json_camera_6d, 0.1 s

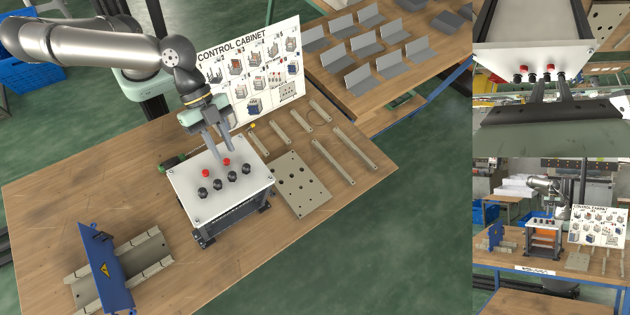R -30 -17 553, 39 83 39, 81 -52 29, 27. Base. Camera 750, 2 -47 -88
{"arm": {"position": [-0.030, -0.017, 0.553], "rotation": [-0.446, -0.202, 0.872, 0.805, -0.516, 0.292], "gripper": 0.027}, "base": [0.000, 0.000, 0.000]}

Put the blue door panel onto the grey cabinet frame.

{"arm": {"position": [-0.030, -0.025, 0.538], "rotation": [-0.446, -0.199, 0.872, 0.805, -0.516, 0.294], "gripper": 0.027}, "base": [0.000, 0.000, 0.000]}
